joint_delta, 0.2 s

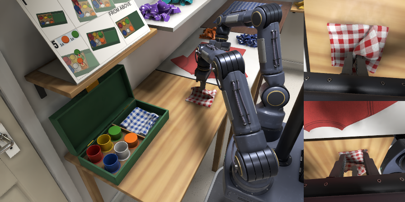R joints -11 20 -57 87 21 87 -138, 385 -393 120, 0 44 -90, -100 -1 -1, 38. L joints -55 60 -3 64 -9 72 60, 392 -218 56, 0 0 -100, -5 100 0, 7. Torso joints 331. Base. Camera 93 744 802, 42 -65 -64, -87 -49 -8

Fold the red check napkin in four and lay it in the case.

L498519501483501497503497 B500500500
